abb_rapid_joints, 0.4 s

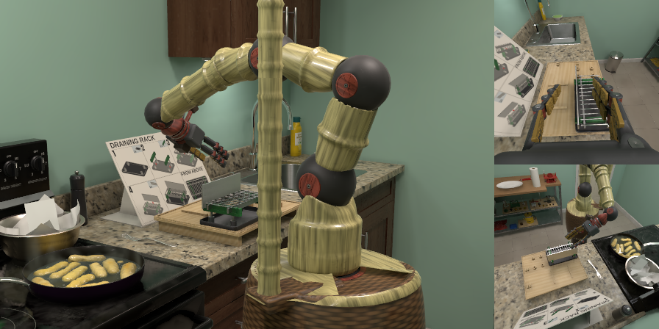R joints -15 -20 88 50 118 -69 109, 639 -70 237, 33 -76 -56, -91 -40 0, 70. Torso joints 277. Base. Camera -945 851 579, 82 -54 -20, -55 -83 0
MoveAbsJ [-15.2,-20.5,87.8,49.8,118.1,-68.7,109.0], vmax, fine, tool0;
g_MoveTo 70.4;
Set_torso [276.7];
Set_base [0.0,0.0,0.0];

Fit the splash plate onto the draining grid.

Stop;
